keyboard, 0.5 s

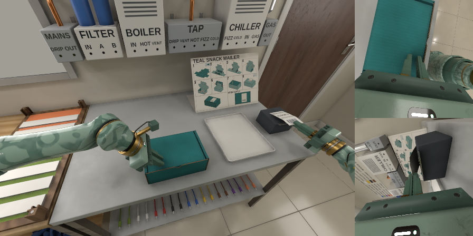R 527 438 444, -46 -1 89, -1 100 1, 0. L -62 437 263, 51 85 13, 24 0 -97, 13. Base. Head -14 42. Camera 1315, 0 67 74, 100 0 0

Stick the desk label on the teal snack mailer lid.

R> a63 r47 s33 x1
